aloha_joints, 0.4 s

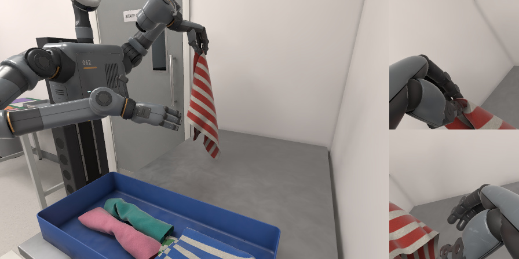R joints 14 63 -35 135 32 -30 100, 507 -46 1061, 5 88 -47, 100 -6 0, 34, tips 16 22 124, 26 72 125, 6 72 125, -15 72 121. L joints 135 55 -106 118 93 -116 136, 517 155 1276, 16 34 -93, -37 -85 -38, 0, tips 17 -42 122, 24 -56 124, 6 -58 124, -13 -52 121. Torso joints 689. Base. Camera 920 -625 1260, -46 83 -32, 87 48 0
[2.363, 0.964, -1.844, 2.052, 1.624, -2.021, 2.380, 0.00, 0.017, -0.042, 0.122, 0.024, -0.056, 0.124, 0.006, -0.058, 0.124, -0.013, -0.052, 0.121, 0.243, 1.098, -0.619, 2.362, 0.562, -0.518, 1.739, 0.35, 0.016, 0.022, 0.124, 0.026, 0.072, 0.125, 0.006, 0.072, 0.125, -0.015, 0.072, 0.121, 0.689, 0.000, 0.000, 0.000]

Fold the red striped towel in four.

[2.366, 0.949, -1.865, 2.022, 1.613, -2.002, 2.363, 0.00, 0.019, -0.057, 0.116, 0.023, -0.046, 0.120, 0.006, -0.054, 0.122, -0.013, -0.052, 0.121, 0.241, 1.098, -0.619, 2.363, 0.560, -0.518, 1.740, 0.35, 0.016, 0.022, 0.124, 0.026, 0.072, 0.125, 0.006, 0.072, 0.125, -0.015, 0.072, 0.121, 0.689, -0.008, 0.000, 0.000]
